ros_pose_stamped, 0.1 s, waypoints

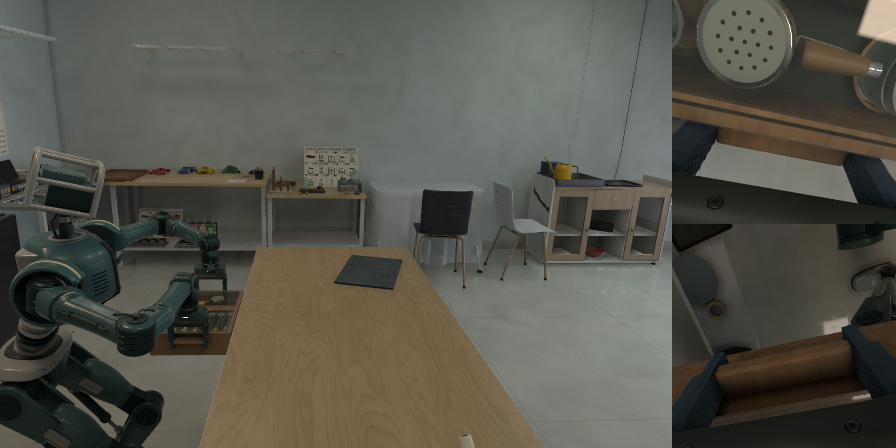R 381 -100 823, 0 4 -100, -100 10 1, 90. L 418 269 826, -1 -4 -100, -100 10 0, 90. Base. Camera 597 -1513 1577, 16 95 -25, 99 -16 2
right_pose: {position: {x: 0.3815, y: -0.1002, z: 0.8227}, orientation: {x: -0.672, y: 0.741, z: 0.017, w: 0.013}}
right_gripper: {position: 0.0899}
left_pose: {position: {x: 0.4175, y: 0.2694, z: 0.8263}, orientation: {x: 0.672, y: -0.740, z: 0.014, w: 0.018}}
left_gripper: {position: 0.0898}
base: {forward: 0.0000, left: 0.0000, turn_left: 0.000}

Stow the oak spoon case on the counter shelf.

right_pose: {position: {x: 0.3813, y: -0.1002, z: 0.8008}, orientation: {x: -0.675, y: 0.737, z: 0.020, w: 0.015}}
right_gripper: {position: 0.0746}
left_pose: {position: {x: 0.4171, y: 0.2695, z: 0.8048}, orientation: {x: 0.673, y: -0.740, z: 0.014, w: 0.017}}
left_gripper: {position: 0.0746}
base: {forward: 0.0007, left: -0.0001, turn_left: 0.000}
